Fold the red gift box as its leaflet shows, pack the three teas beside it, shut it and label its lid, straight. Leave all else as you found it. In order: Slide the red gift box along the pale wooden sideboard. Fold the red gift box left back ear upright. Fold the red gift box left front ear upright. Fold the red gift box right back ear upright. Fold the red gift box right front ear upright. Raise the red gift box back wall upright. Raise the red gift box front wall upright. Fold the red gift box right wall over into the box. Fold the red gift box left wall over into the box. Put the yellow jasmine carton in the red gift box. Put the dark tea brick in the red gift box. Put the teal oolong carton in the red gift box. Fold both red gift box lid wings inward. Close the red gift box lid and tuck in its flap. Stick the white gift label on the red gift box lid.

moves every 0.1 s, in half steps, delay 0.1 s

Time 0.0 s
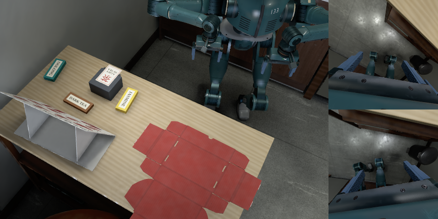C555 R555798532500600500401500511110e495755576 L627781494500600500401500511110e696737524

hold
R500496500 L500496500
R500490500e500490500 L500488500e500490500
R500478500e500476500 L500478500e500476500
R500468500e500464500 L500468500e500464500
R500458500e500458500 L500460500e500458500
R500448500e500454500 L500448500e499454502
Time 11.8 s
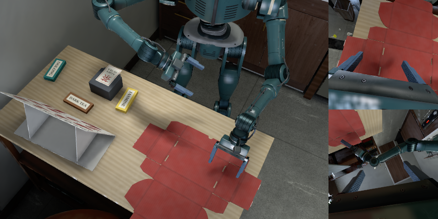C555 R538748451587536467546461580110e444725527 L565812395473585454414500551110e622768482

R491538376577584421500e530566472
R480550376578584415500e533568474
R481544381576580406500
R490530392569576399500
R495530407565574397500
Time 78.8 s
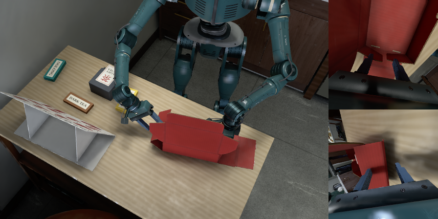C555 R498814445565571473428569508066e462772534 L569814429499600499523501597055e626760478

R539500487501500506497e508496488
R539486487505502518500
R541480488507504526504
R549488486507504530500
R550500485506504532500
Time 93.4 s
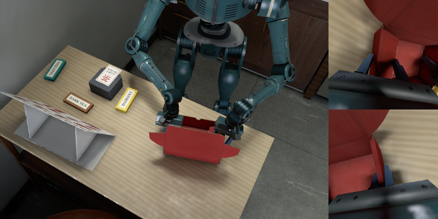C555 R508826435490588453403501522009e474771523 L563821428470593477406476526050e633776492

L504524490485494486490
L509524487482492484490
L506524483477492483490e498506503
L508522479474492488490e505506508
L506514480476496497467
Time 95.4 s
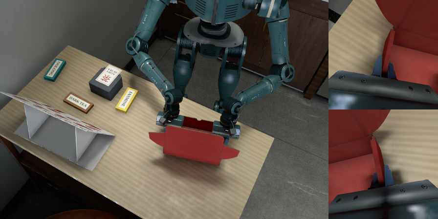C555 R508826435490588453403501523009e474771523 L568826423490587451402501521009e633778494

L499534497502498501510
L501536498502496501505
hold
L504524498500498500485
hold
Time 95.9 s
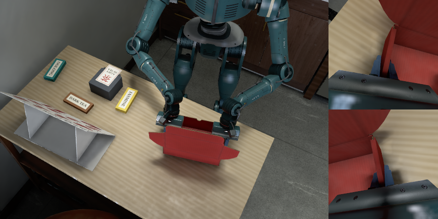C555 R508826435489588453403501524009e474771523 L567828423489587452402499521013e632779495

L501524498499498497500
hold
hold
hold
L501534498
L501544498500498500510
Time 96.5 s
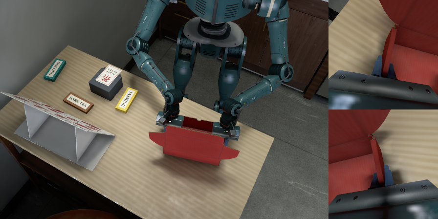C555 R508826435489588453403501524009e474771523 L567828423490587452402500520009e632779495

L501546498500498500507
hold
hold
hold
hold
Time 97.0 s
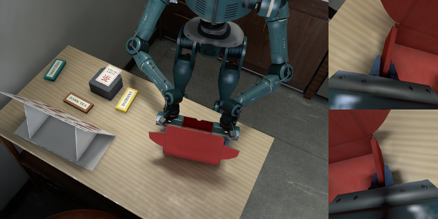C555 R508826435489588453403501524009e474771523 L567828423489587453402499520016e632779495

hold
hold
R494532501 L503536495497498498493
R493542503495500504510 L503530495497498498484
R493544503495500504507 L502526494
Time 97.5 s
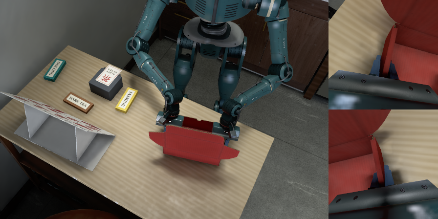C555 R508826435489588453403501524009e475772523 L567828423489588453402499520011e631779494

R493538503496500502517 L499522494
R493520503 L499522494496500500500
R495498504495500504527
R499474513
R504450524e469490511
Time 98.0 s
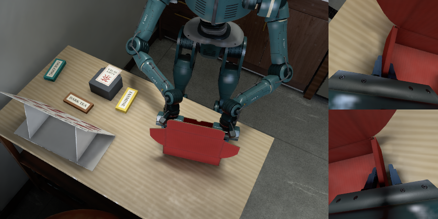C555 R509825436489587453403500523040e473772524 L567828423490588453402500520009e631779494

R502424530497500501500
R503406533500496500503
R506398525503480499500
R508396514504460500504
R511394502508440503500
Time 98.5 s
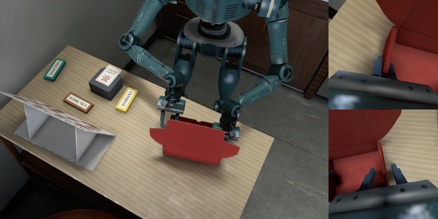C555 R510803444493587451401500514051e463765525 L567828423490588453402500520009e631779494

R514392497508430503503
R517392492509424501500
R517394492509424501504
R517400485511424502500
R519410474507426504500
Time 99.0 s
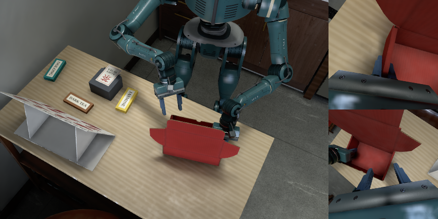C555 R514775443520590461412499452058e459749518 L567828423490588453402500520009e631779494

R521422452491430506500
R522438431474436507500
R523454408462438507500
R525466397458442506500
R526482396460448508500
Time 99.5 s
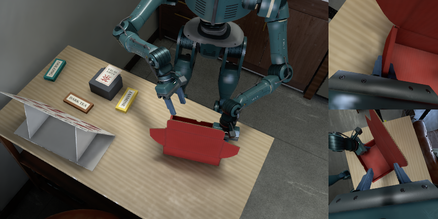C555 R519758430535587464450485415058e466740509 L567828423490588453402500521009e631779494

R530498405465456506500
R532526428479474503500
R532552449492490502500
R533566459
R531564465499500502486
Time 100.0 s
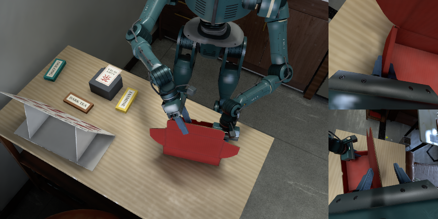C555 R528761409544579457479462410058e483737500 L567828423490588453402500520009e631779494

R522544481
R508520498500502500476
R502506508
R502504508e481502507
R501504503500500500500e490502505
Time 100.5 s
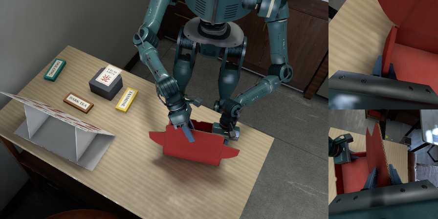C555 R532768407544578456479462410030e484739500 L567828423490588453402500520009e631779494

R500504500e494500501
hold
hold
R500504500500500500485
R501504506500500500470
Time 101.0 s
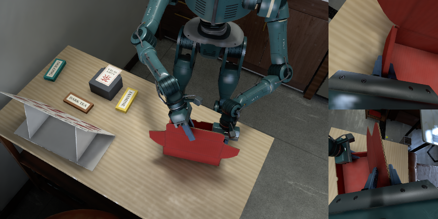C555 R532768408544578456479462410030e484739501 L567828423490588453402500520009e631779494

R502506508
R502506508497500501500
R500508500478500505500
R498510492455500512500
R496512488442500513500
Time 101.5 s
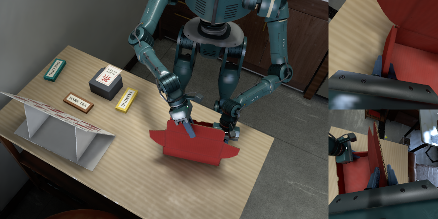C555 R533769410542575448480452414013e477745505 L567828423490588453402500520009e631779494

R495510485439500514500 L501522498
R495508485439500514500
R495510485439500514500
R496512483439500514500
R498514485439500514500
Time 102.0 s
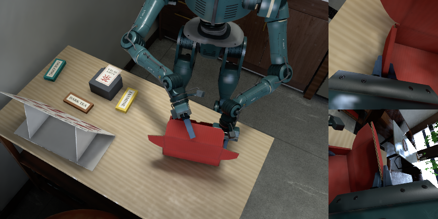C555 R532771408535543417488414451003e471760515 L567828422490588453402500520009e631779494

R499514487439500514500
R500514488438500515500
R502514489437500517500
R502516497444500514500
R501506506488502504500
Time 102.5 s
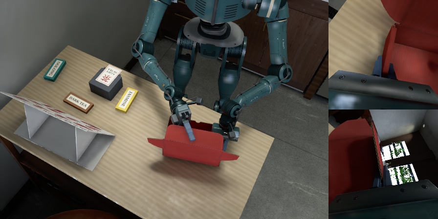C555 R532773406533495406501400506003e489782528 L567828422491588454402500520009e630779494

R503494514536502492512e430460484
R502488520564504486500e389414458
R502488523569502485524e408400451
R502492523569502485500
R503492525564500486520
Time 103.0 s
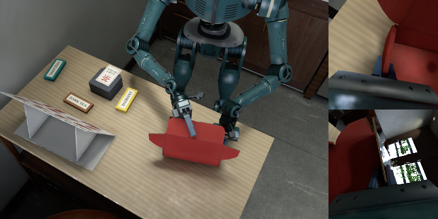C555 R533771411533526409492405470027e470765519 L567828422491588453402500520009e631779494

R491478544539500491500
R474464567515498498513
R462456582503500499500
R463454581
R477470552
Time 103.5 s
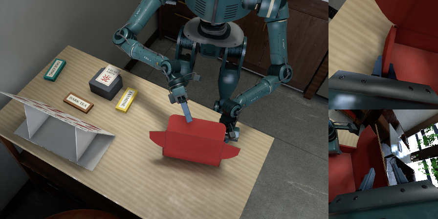C555 R528763427535545418488415449050e457757525 L567828422491588454402500520009e631779494

R491490518
hold
hold
R501500498
R501500498
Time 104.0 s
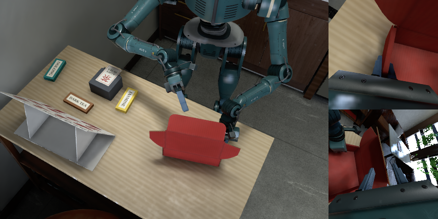C555 R526760432535545418488415449050e455757527 L567828422491588454402500520009e631779494

R485512512506510494503 L503528502
R459536535515532484500 L503540502
R437554555523548475505 L503544502494500501510
R432562559525552471500 L503546502494500501507
R430562558524554473500 L505534503494500501519
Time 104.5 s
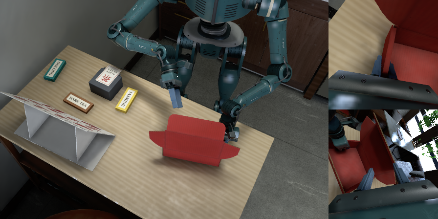C555 R515769442519552417460426445055e453764536 L566829422490588454402499520016e630779494

R430562558526554474500 L505512503
R431560560526554474504 L505490508494500498530
R430558562524554473500 L505468518
R430556565524554473500e488510549 L509440527e531492503
R430558565527552472500 L512420534e534486498
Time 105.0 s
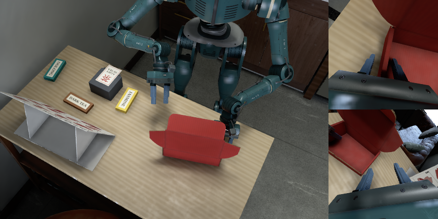C555 R497784458495568427422452460059e450770549 L568822425490587452402500520050e634779495

R431558563527552472504 L521412530e537482495
R431560563526554474500 L537418524503500499500e541480495
R430558565526554474503 L559428516506500499494e550474496
R432558566524554473500 L576440511508500498500
R431558563524552473500 L588446506508500498492
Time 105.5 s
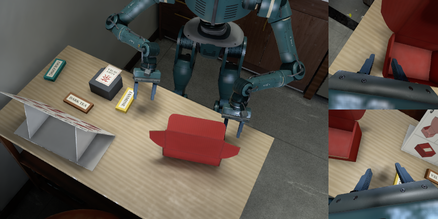C555 R479799474485585450402480496066e447770562 L579802431490588454402500520044e646773494

R431560563526552474500 L592448504510500499500
R431558563526552474504 L572460503508500498500
R432558566526554474500 L535480501
R446544551520542480500
R472522525509520489500
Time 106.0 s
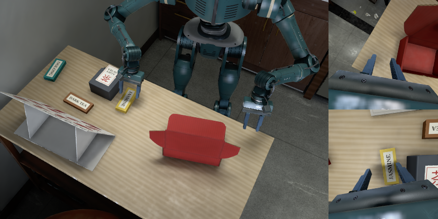C555 R462813490490597476407500537070e445768574 L593794432491591459402500520040e656767495

hold
hold
R501500498
hold
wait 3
R501498503 L502500501
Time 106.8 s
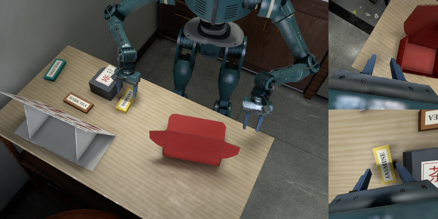C555 R462814491491597477408500539070e445768574 L593794432491591459402500520040e656768495

hold
hold
hold
R496524500502500501500
R493546500
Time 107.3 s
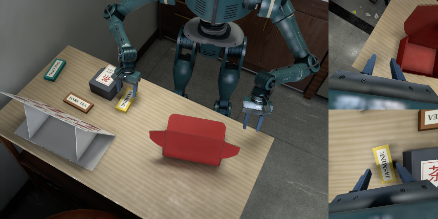C555 R461815491490597478408500539070e445768575 L594794432491591459402500520040e656767496

R496554500
R497548501
R499544502
R499538502
R500522500
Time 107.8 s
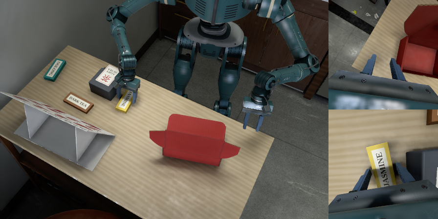C555 R460827491490597478408500539070e448771576 L594794432491591459402500520040e656767496

hold
hold
R500500500500500500496
hold
R500500500500500500496
R500500500500500500496
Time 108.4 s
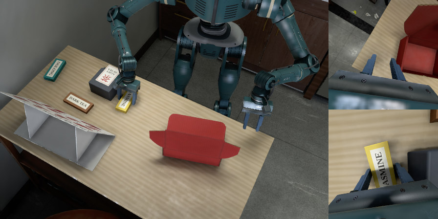C555 R460828491490597478408500539066e448772576 L594794432491591459402500520040e656767496

hold
R500500500500500500496
R500500500500500500496
hold
R500500500500500500496
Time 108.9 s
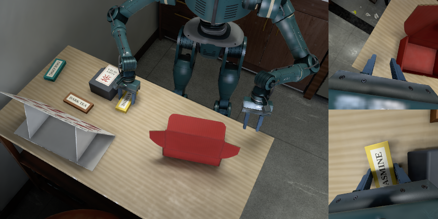C555 R460828491490597478408500539058e448772576 L594794432491591459402500520040e656767496

hold
R500500500500500500496
hold
R500500500500500500496
R500500500500500500505
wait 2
R500494500
R500466500
R499434497
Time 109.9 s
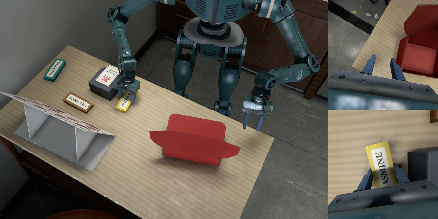C555 R460827491490597478408500539055e447771576 L594794432491591459402500520040e656768496

R499416497
R499420497
R500450500
hold
R500498500
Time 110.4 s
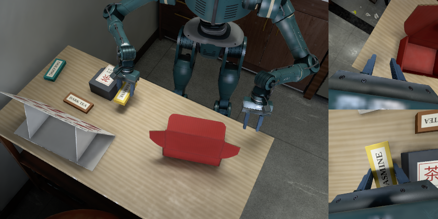C555 R460810491490597478408500539055e444767574 L594794432491591459402500520040e656768496

R500500500
hold
hold
R537494476500498500500
R574488455500496500500
R594482441500494500500
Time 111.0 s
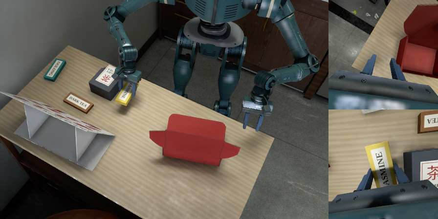C555 R465810488491597478408500538055e445768572 L593794432491591459402500520040e656767496

R593484443
R592484445498496499500
R592484445500494500500
R592484445500494500500
R592484445500494500500
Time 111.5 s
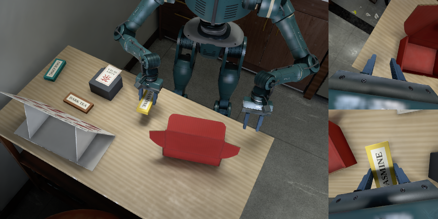C555 R491805472491597478406499534055e461777545 L594794432491591459402500520040e656767495

R591486446
R590486444498496499500
R590490444498494499500
R589494443500494500500
R589498443500494500500
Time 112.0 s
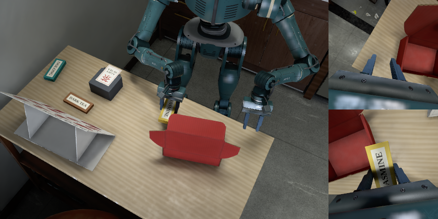C555 R512803459493597477405500530055e475777530 L594794432491591459402500520040e656767495

R588500440498494499500e566476440
R588504440498494499500
R586506439498494499500
R588506440500494500500
R588506440500494500500
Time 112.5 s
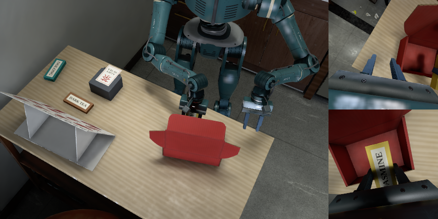C555 R535804443494597477403500525055e493771514 L594794432491591459402500520040e656768495

R585506440498492499500
R579508443
R551504464498496499500
hold
R499500497
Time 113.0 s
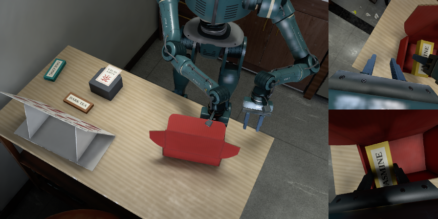C555 R553805430495597477402500521055e515759505 L594794432491591459402500520040e656768495

hold
hold
hold
hold
Re488486490
